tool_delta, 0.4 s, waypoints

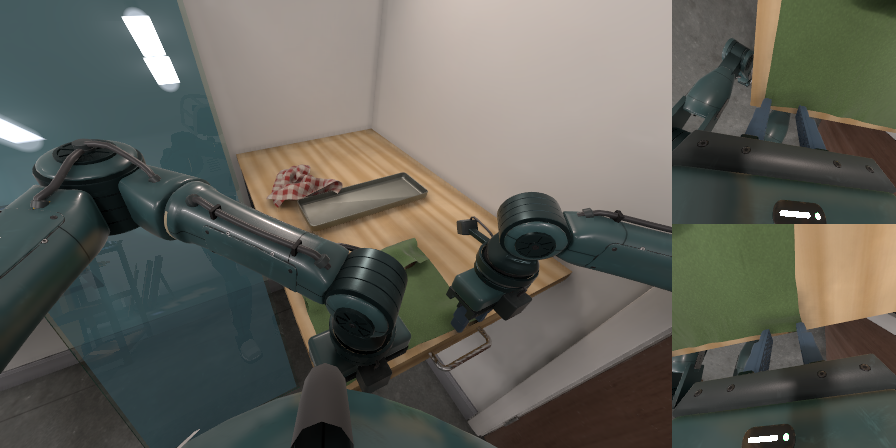R 222 410 221, 0 100 0, 91 0 42, 35. L 27 411 134, -1 100 0, 91 1 40, 36. Base. Head -2 42. Camera 1249, 0 67 74, 100 0 0

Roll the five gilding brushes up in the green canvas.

R500500504 L502500505 B500500500
